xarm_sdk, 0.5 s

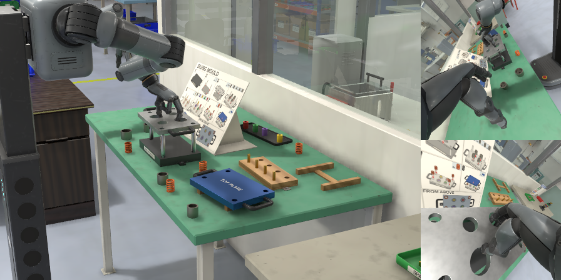R 449 76 145, 0 -1 -100, 66 -75 1, 53, tips 16 13 124, 27 83 125, 6 82 125, -13 42 57. L 421 499 252, -1 -1 -100, -26 96 -1, 96, tips 17 13 122, 29 -106 123, 6 -107 125, -18 -107 121. Base. Camera -330 -2001 828, 39 86 -33, 91 -42 -1
right.set_servo_cartesian([449.4, 76.5, 145.2, 179.7, 0.1, 41.5])
right.set_gripper_position(468)
right.move_thumb(16.5, 13.4, 123.6)
right.move_index(26.9, 83.4, 124.6)
right.move_middle(5.6, 82.0, 124.9)
right.move_ring(-13.5, 42.0, 56.9)
left.set_servo_cartesian([420.7, 499.1, 252.0, -179.5, -0.5, -164.7])
left.set_gripper_position(850)
left.move_thumb(16.9, 12.7, 121.9)
left.move_index(29.1, -106.0, 123.5)
left.move_middle(5.6, -106.9, 124.6)
left.move_ring(-18.0, -107.0, 121.0)
base.move(0.0, 0.0, 0.0)

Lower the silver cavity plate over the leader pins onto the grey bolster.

right.set_servo_cartesian([451.2, 80.2, 139.8, 179.9, 1.0, 41.4])
right.set_gripper_position(338)
right.move_thumb(19.9, 46.2, 115.4)
right.move_index(26.0, 65.3, 122.4)
right.move_middle(5.6, 66.2, 121.2)
right.move_ring(-13.3, 41.2, 57.6)
left.set_servo_cartesian([419.8, 498.8, 252.6, -179.5, -0.4, -164.7])
